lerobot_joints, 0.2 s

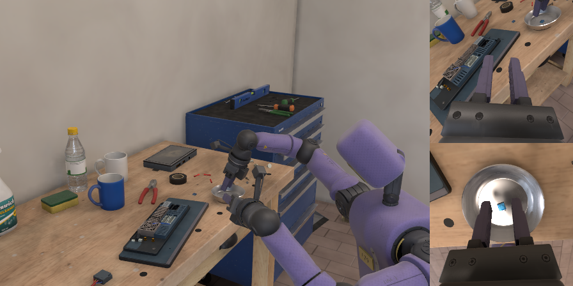R joints -6 108 34 92 -90 91 55, 385 -414 927, 27 -26 -93, -71 -71 -1, 24. L joints 91 12 -50 82 -79 47 -52, 454 -133 1018, 14 -98 -13, -89 -7 -45, 19. Torso joints 178. Camera 747 848 1518, -23 -92 -32, -97 24 1
{"right_j1.pos": -6.2, "right_j2.pos": 108.0, "right_j3.pos": 34.5, "right_j4.pos": 91.6, "right_j5.pos": -90.1, "right_j6.pos": 91.3, "right_j7.pos": 54.6, "right_grip.pos": 35, "left_j1.pos": 90.7, "left_j2.pos": 12.3, "left_j3.pos": -50.0, "left_j4.pos": 82.3, "left_j5.pos": -78.9, "left_j6.pos": 46.8, "left_j7.pos": -51.6, "left_grip.pos": 28, "t1.pos": 177.9}

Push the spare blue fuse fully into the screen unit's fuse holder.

{"right_j1.pos": -10.2, "right_j2.pos": 116.0, "right_j3.pos": 36.3, "right_j4.pos": 80.6, "right_j5.pos": -85.8, "right_j6.pos": 89.0, "right_j7.pos": 49.3, "right_grip.pos": 35, "left_j1.pos": 90.7, "left_j2.pos": 12.3, "left_j3.pos": -50.0, "left_j4.pos": 82.2, "left_j5.pos": -78.9, "left_j6.pos": 46.9, "left_j7.pos": -51.7, "left_grip.pos": 28, "t1.pos": 178.0}
